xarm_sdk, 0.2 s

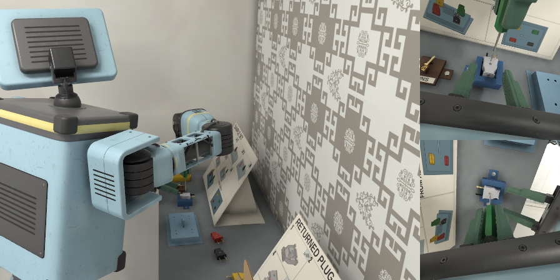R 522 -34 141, 0 -1 -100, -89 45 0, 18. L 495 1 67, 57 -68 -46, -77 -64 0, 43. Base. Camera -632 -897 812, 79 51 -35, 55 -84 1
right.set_servo_cartesian([521.8, -34.0, 141.2, -179.9, -0.5, -116.8])
right.set_gripper_position(136)
left.set_servo_cartesian([494.6, 1.2, 66.8, -179.8, -62.4, -50.2])
left.set_gripper_position(332)
base.move(0.0, 0.0, 0.0)

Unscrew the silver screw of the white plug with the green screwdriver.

right.set_servo_cartesian([521.7, -34.7, 135.5, -179.9, -0.4, -116.3])
right.set_gripper_position(0)
left.set_servo_cartesian([494.6, 1.2, 65.9, -179.7, -62.3, -50.3])
base.move(-0.1, 0.0, 0.0)
